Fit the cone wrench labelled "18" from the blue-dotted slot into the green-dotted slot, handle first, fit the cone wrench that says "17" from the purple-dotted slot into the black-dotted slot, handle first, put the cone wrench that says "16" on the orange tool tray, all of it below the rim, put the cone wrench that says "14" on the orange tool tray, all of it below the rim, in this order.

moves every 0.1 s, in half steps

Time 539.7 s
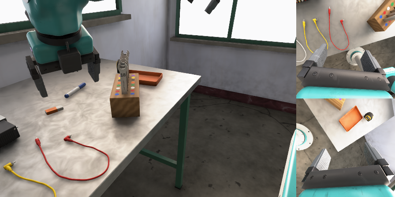C528 R552518476447585500441463572094 L458544346483592534583495555094

hold
R507500505500502500500 L500500500497518506500
R518500512500504500500 L500500500492546517500
R537500524500508500500 L500500500487570526500
R557500537500514500500 L500500500486586532500
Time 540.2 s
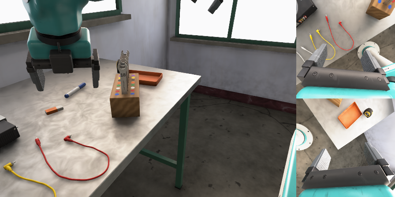C528 R558518480447585503445463575094 L458544346483592534598511518094

R572500547500518500500 L500500500484590534500
R579500553500518500500 L500500500484592534500
R581500554500518500500 L500500500484594534500
R577500551500518500500 L500500500484592534500
R566500544500516500500 L500500500484592534500
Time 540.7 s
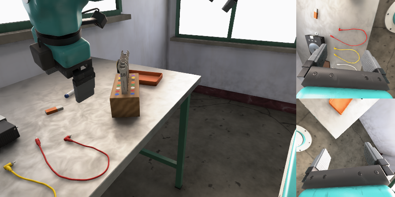C528 R579518495448585511459463583094 L458544346483592535567537435094

R546500530500510498500 L500500500484592536500
R526500517500506498500 L500500500484594536500
R511500507 L500500500484594534500
L500500500482594534500
L500500500482594536500
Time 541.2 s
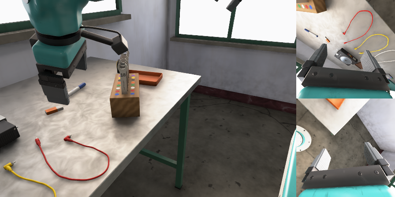C528 R584518498449585513462464585094 L458544346483592535478531407094

R500500500 L500500500484592534500
L500500500484592534500
L500500500484594534500
L500500500484592534500
L500500500484594536500
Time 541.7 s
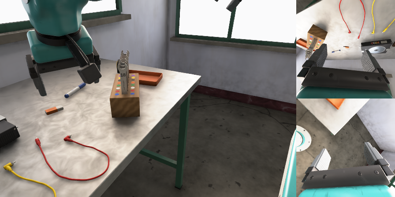C528 R584518498449585513462464585094 L458544346483592535409499459094

L500500500482594536500
L500500500482592534500
L500500500484596534500
L500500500484598536500
L500500500483598538500
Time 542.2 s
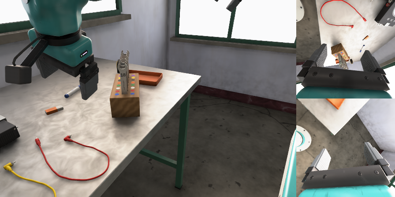C528 R584518498449585513462464585094 L458544346483592535418467548094

L500500500482596536500
L500500500484588532500
L500500500487574528460
L502500504488550520460
L507502511489522511460
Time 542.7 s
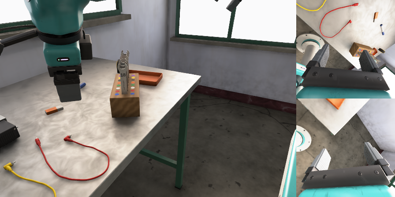C528 R584518498449585513462464585094 L458544347482593533475464590079

L515504524485506512460
L523506537480502515460
L532508548474504519460
L535508554472504522460
L540506563472504522465
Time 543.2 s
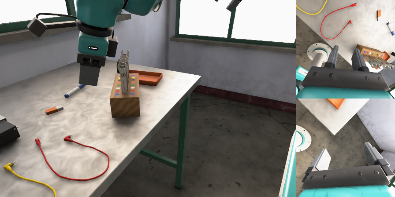C528 R584518498449585513462464585094 L465545359468594512483481597034

L545508569473506524500
L547508573475508525500
L552508580477508527500
L553508584479508529500
L551508586483508528500
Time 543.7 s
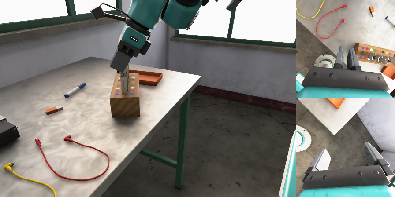C528 R584518498449585513462464585094 L479547381446584494492501600013

L550508591490508530500
L548508593496508531500
L539510586502506530500
L530510575505504528500
L513512553506502519500
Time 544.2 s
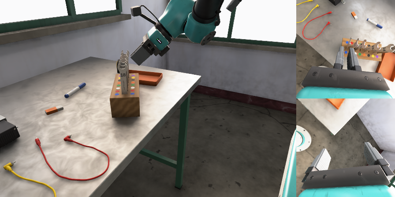C528 R584518498449585513462464585094 L489549403427568496496502600013

L495514527503500510500
L491512509
hold
hold
hold
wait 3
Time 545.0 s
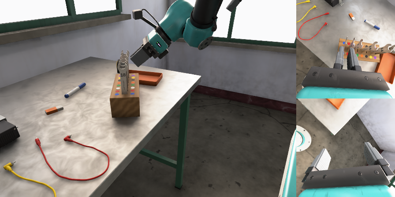C528 R584518498449585513462464585094 L488552406424565496496500600013

L492510501502500502500
L482520500
L470530500
L462534501
L458536499
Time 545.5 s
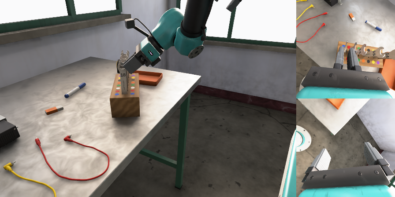C528 R584518498449585513462464585094 L481559406423564497496500600013

L458536499
L466528498
L476520501
L488510500
hold
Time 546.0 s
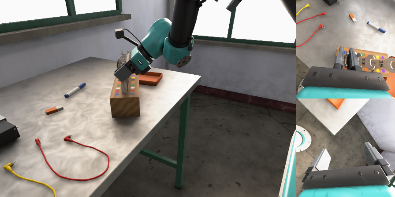C528 R584518498449585513462464585094 L474564406423564497496500600013

L500500500
hold
L500500500500500500487
hold
hold
hold
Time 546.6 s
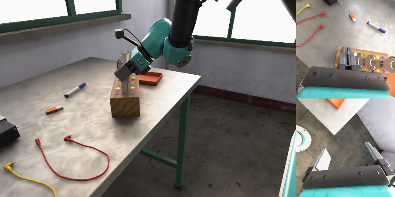C528 R584518498449585513462464585094 L474564406423564497496500600002

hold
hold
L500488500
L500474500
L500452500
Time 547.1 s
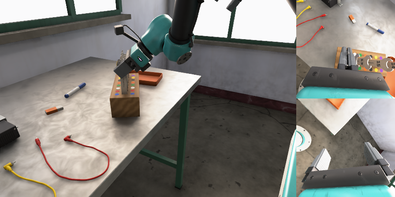C528 R584518498449585513462464585094 L474560406423564497496500600001

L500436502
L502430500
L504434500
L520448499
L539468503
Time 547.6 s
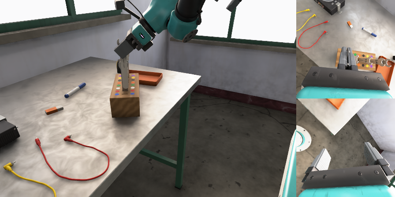C528 R584518498449585513462464585094 L477544406423564497496499600001

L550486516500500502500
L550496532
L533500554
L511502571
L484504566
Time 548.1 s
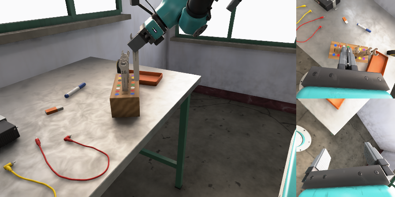C528 R584518498449585513462464585094 L485543417423564497496499600001

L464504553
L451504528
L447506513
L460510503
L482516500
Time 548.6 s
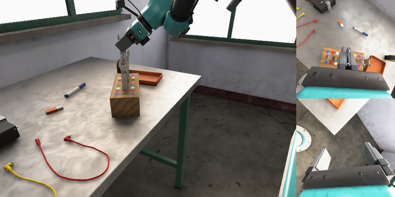C528 R584518498449585513462464585094 L473545424423564497496499600001

L494512499
hold
hold
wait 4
L502504500
L504508500
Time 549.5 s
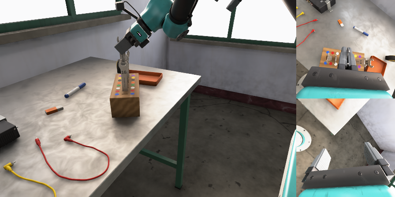C528 R584518498449585513462464585094 L473547424423564497496499600001

L504510500500500498500
L504508500
hold
hold
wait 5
L500504500
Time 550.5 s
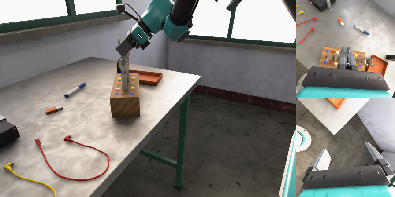C528 R584518498449585513462464585094 L474548424423564497496499600001

L498510500
L498514498
L500514498
L500508500
L500504500
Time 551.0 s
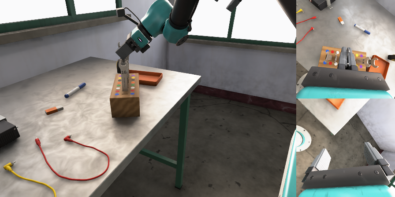C528 R584518498449585513462464585094 L474551424423564497496499600001

hold
hold
L500508500
L500520500
L500538500
L500548500
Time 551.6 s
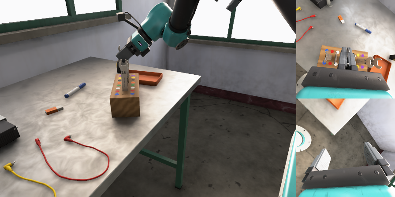C528 R584518498449585513462464585094 L474556424423564497496499600001

L500546500
L500538500
L500528500
L500516500498500500511
hold
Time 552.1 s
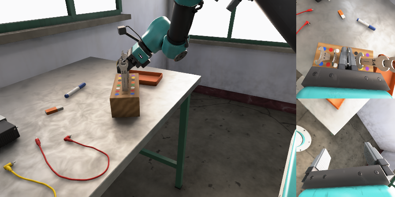C528 R584518498449585513462464585094 L474565424423564497496500600002

L500502500500500500500
hold
hold
hold
L508492501
L520484499
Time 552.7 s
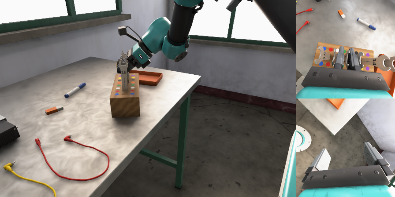C528 R584518498449585513462464585094 L474565424423564497496500600012

L536468499
L551456502
L555456505
L548460512
L530472530
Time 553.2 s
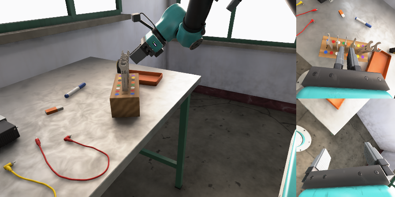C528 R584518498449585513462464585094 L486555425423564497496500600012

L515484553
L501496572
L495498585
L492500578
L492502562
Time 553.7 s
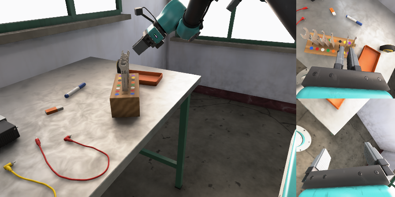C528 R584518498449585513462464585094 L487552444424564497496500600012

L489508538
L486510518
L489506505
hold
hold
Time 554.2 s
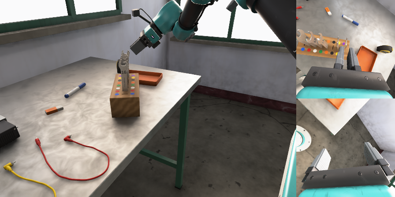C528 R584518498449585513462464585094 L485554450423564497496500600012

hold
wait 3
L492506501
L484514500
L474522499
L466528498
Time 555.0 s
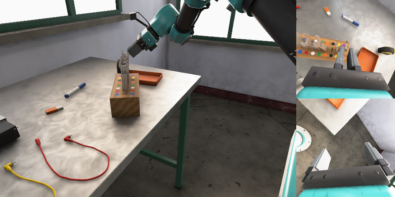C528 R584518498449585513462464585094 L480558450423564497496500600012

L460532499
L464530501
L470526500
L480516499
L490508499
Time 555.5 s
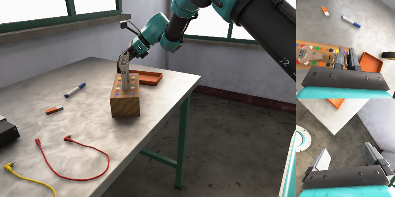C528 R584518498449585513462464585094 L472564449423564497496500600012

hold
hold
L500500500500500500487
hold
hold
hold
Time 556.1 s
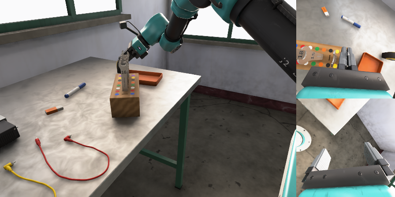C528 R584518498449585513462464585094 L472564449423564497496500600001

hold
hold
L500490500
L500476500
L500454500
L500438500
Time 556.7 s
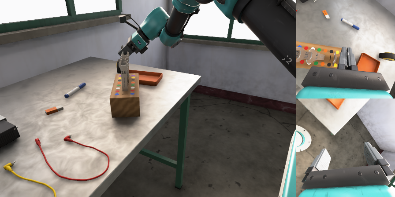C528 R584518498449585513462464585094 L472557449423564497496500600001

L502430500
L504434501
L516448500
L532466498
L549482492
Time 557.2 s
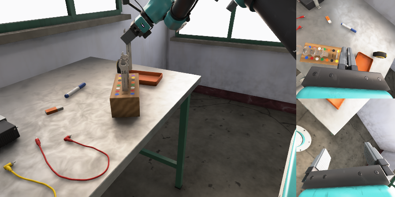C528 R584518498449585513462464585094 L476544449423564497496500600001

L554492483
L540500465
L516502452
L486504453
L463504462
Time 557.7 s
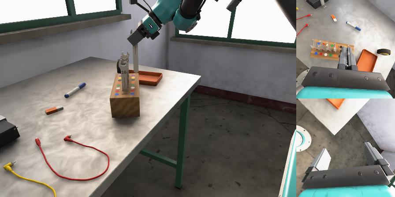C528 R584518499449585513461464585094 L482544439423564497496500600001

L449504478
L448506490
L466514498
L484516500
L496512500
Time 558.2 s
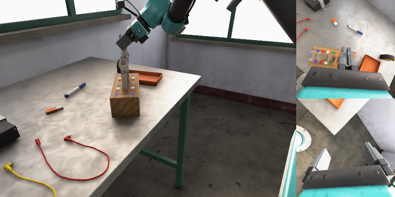C528 R584518498449585513462464585094 L473546437423564497496500600001

hold
hold
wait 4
L500508500
L500518500
L500522500
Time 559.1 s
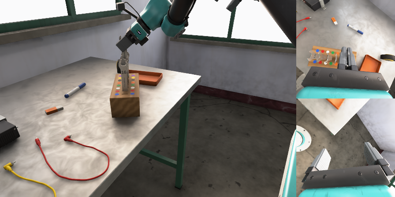C528 R584518498449585513462464585094 L473548437423564497496500600001

L500516500
L500510500
hold
hold
hold
L500510500
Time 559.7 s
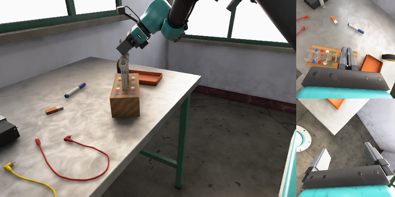C528 R584518498449585513462464585094 L473551437423564497496500600001

L500522500
L498538500
L500546500
L500546500
L500538500
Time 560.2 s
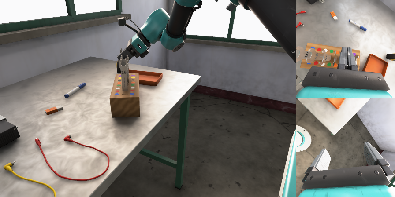C528 R584518498449585513462464585094 L473561437423564497496500600001

L500526502
L500516500500500500511
L500506500
hold
hold
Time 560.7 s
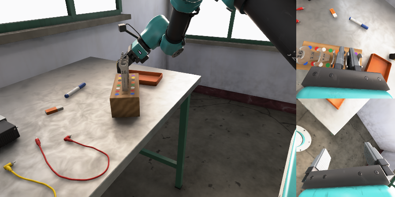C528 R584518498449585513462464585094 L473565437423564497496500600012

hold
hold
L508494499
L518484500
L536470501
L550458500
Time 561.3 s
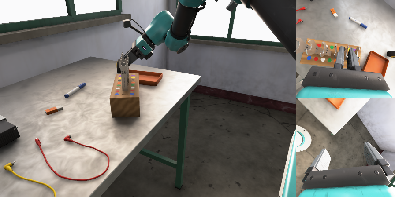C528 R584518498449585513462464585094 L479560437423564497496500600012

L556454497
L551460490
L537474471
L520490451
L511502428
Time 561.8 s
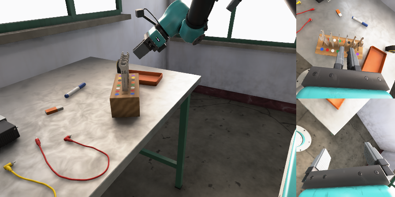C528 R584518498449585513461464585094 L489553429423564497496500600012

L508508416
L502510421
L500512437500500500500
L495512462
L490512483
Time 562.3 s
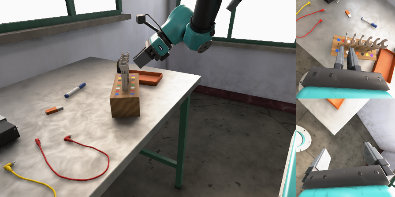C528 R584518498449585513462464585094 L489556413423564497496499600012

L491508495
hold
hold
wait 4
L490508499
L480518501
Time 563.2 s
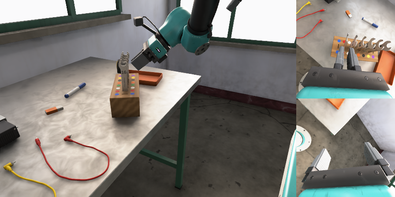C528 R584518498449585513462464585094 L488557412423564497496500600012

L468526500
L462530499
L468528500
L476520501
L488510500
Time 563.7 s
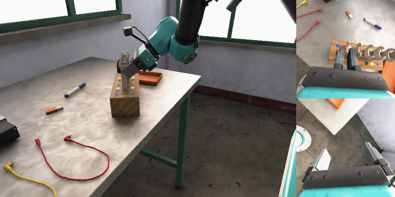C528 R584518498449585513462464585094 L479564412423564497496500600012

hold
hold
L500500500500500500487
hold
hold
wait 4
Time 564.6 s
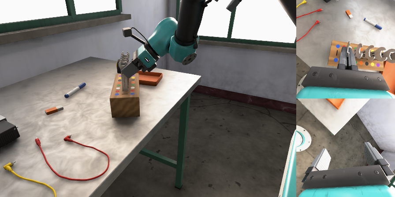C528 R584518498449585513462464585094 L479564412423564497496500600002

hold
hold
hold
L500486500
L500470500
L500450500
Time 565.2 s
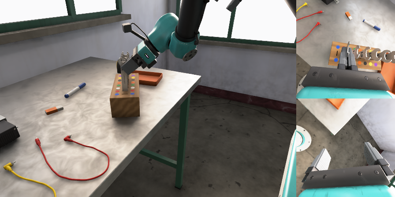C528 R584518498449585513462464585094 L479560412423564497496500600001

L500434500
L502424500
L506428499
L528446500
L553466501
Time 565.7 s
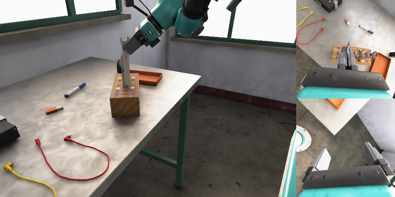C528 R584518498449585513461464585094 L482544412423564497496499600001

L559482501
L553490503502498502500
L537496507504496501500
L517500510506494499500
L508504517514490498500
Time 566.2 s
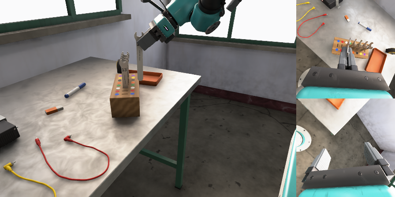C528 R584518498449585513461464585094 L494541414423564497492495600001

L511506525520484498500
L512508531524480497500
L512508535528480497500
L514510534528480498500
L515510536528478498500
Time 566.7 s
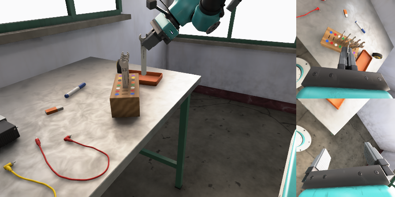C528 R584518498449585513462464585094 L497543423425566499474471592001

L513512537528478497500
L510510535528478497500
L508512535528478497500
L509514537528478498500
L509514537528478498500
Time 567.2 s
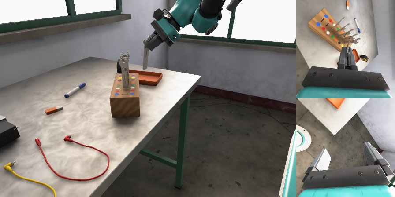C528 R584518498449585513462464585094 L499547433426567501455450574001

L506516535528478497500
L504518536528478495500
L504518536528478497500
L504518536528478497500
L503518536526478497500
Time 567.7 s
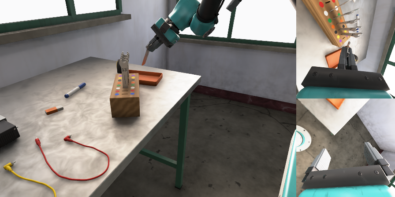C528 R584518498449585513462464585094 L500552443428569503440435546001

L503522538526476495500
L503522536528476495500
L501522536528476497500
L501522536526478497500
L501522536526478495500
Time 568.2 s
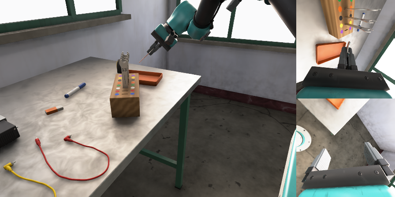C528 R584518499449585513462464585094 L501557452430571504431430517001

L500524534528476495500
L500524534528476495500
L498524534526476495500
L498526534526476495500
L498526534526476495500
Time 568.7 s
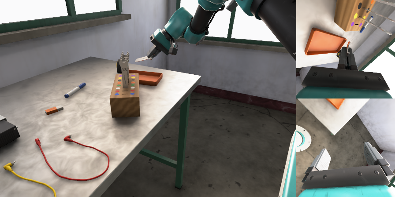C528 R584518498449585513462464585094 L500565463432573507427434480001

L500524534526476495500
L500526532526476495500
L500528532526476495500
L500528532526476495500
L500526532526476495500
